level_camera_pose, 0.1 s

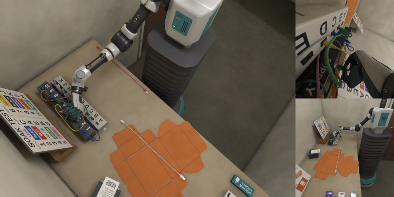R -315 1113 356, -66 29 -70, 72 -2 -69, 0, tips 16 38 106, 19 52 108, 7 44 65, -10 43 57, -22 41 52. Base. Camera 2041, 10 91 40, 99 -11 0
R421778339434529430572498431000t500500500i500500500m500500500r500500500l500500500 B500500500

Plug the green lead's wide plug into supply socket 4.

R421778340435530430572494431000t501504498i501496498m500500501r500499501l500500501
